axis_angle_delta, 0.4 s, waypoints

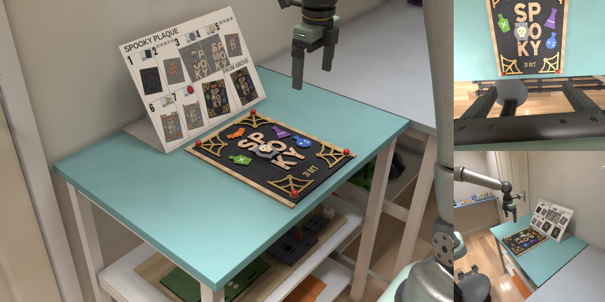R 488 -252 1066, 0 0 -100, 3 -100 0, 110. Base. Camera -43 602 1537, 56 -61 -56, -74 -67 -1

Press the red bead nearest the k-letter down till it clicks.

position: 0.1 -0.2 0.4; rotation: -0.02 -0.01 -1.00 2.3; gripper: 11.0
base: 0.0 0.0 0.0
